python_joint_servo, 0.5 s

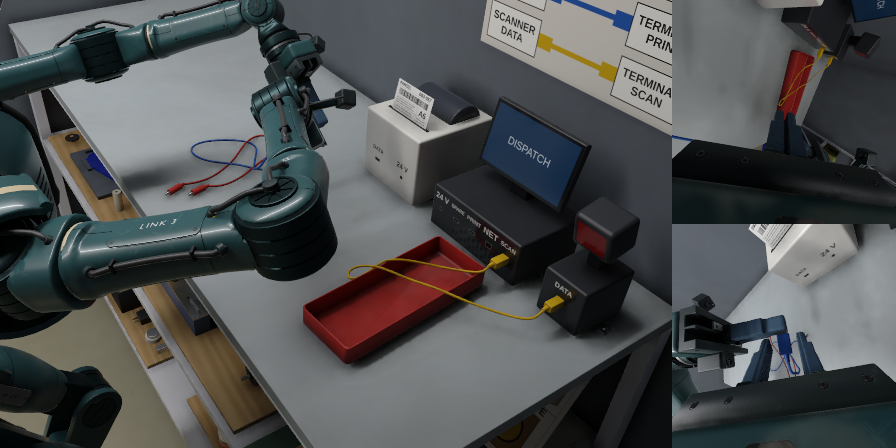R joints 116 47 -110 111 78 -35 91, 552 -87 196, 62 52 -59, 0 -74 -67, 35. L joints 87 9 -65 54 108 -74 43, 583 -78 192, -1 -75 -67, 0 -67 75, 3. Torso joints 336. Base. Camera -53 -878 754, 52 60 -61, 77 -63 3
right.servo_j([2.022, 0.824, -1.912, 1.932, 1.356, -0.609, 1.593])
right.gripper.move(0.035)
left.servo_j([1.523, 0.150, -1.143, 0.946, 1.892, -1.295, 0.750])
left.gripper.move(0.003)
torso.move(0.336)
base.move(0.000, 0.000, 0.000)

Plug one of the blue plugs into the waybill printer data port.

right.servo_j([2.022, 0.824, -1.911, 1.932, 1.358, -0.610, 1.592])
right.gripper.move(0.000)
left.gripper.move(0.000)
